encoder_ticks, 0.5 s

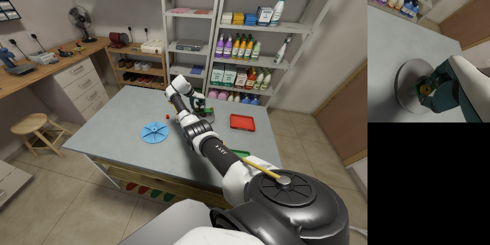R joints 55 14 42 -31 -96 71, 561 -472 921, -20 -1 -98, 3 -100 0, 10, tips 15 29 125, 15 64 126, 6 44 74, -10 40 66, -22 39 60. Torso joints 358. Base. Head -33 45. Camera 76 -48 1460, 57 -38 -73, -54 -84 2
2671,2202,2521,1696,957,2852,10,15,29,125,15,64,126,6,44,74,-10,40,66,-22,39,60,358,0,0,2048,1673,2559

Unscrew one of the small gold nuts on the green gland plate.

2462,2266,2898,1903,1100,2291,0,16,48,119,17,47,119,6,44,70,-10,40,62,-21,40,56,358,0,0,2048,1673,2559
